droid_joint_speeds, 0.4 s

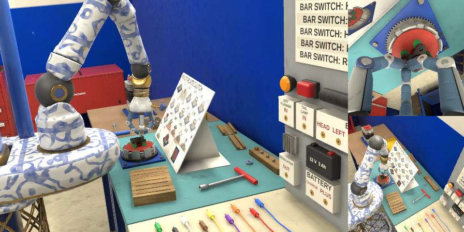R joints -14 32 24 125 -18 34 -150, 335 205 885, -12 -3 -99, -92 -36 12, 5, tips 0 -12 132, 9 5 130, -9 5 131. Torso joints 576. Base. Camera 104 -1188 1355, 24 93 -28, 96 -28 -9

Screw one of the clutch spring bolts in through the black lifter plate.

[0.00, 0.00, 0.00, 0.02, -0.01, -0.02, 0.01, 1.00, 0.000, 0.000, 0.000, 0.000, 0.000, 0.000, 0.000, 0.000, 0.000, 0.000, 0.000, 0.000, 0.000]
